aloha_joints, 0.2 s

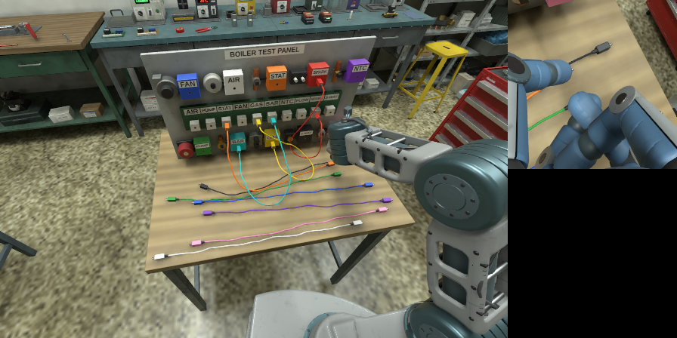R joints 71 -105 26 99 39 26 146, 614 -48 139, 59 -28 -76, -66 -70 -25, 6, tips 0 -39 157, -23 0 98, 0 -14 135, -1 0 151. Torso joints 589. Base. Head 9 50. Camera 16 175 697, 64 10 -76, 15 -99 0
[1.235, -1.841, 0.450, 1.725, 0.682, 0.457, 2.552, 0.04, 0.000, -0.039, 0.157, -0.023, 0.000, 0.098, 0.000, -0.014, 0.135, -0.001, 0.000, 0.151, 0.589, 0.000, 0.000, 0.000, 0.155, 0.864]

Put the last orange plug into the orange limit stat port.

[1.174, -1.786, 0.645, 1.615, 0.740, 0.451, 2.687, 0.07, 0.000, -0.039, 0.157, -0.023, 0.000, 0.098, 0.000, -0.010, 0.140, 0.003, 0.000, 0.148, 0.588, 0.000, 0.000, 0.000, 0.154, 0.864]
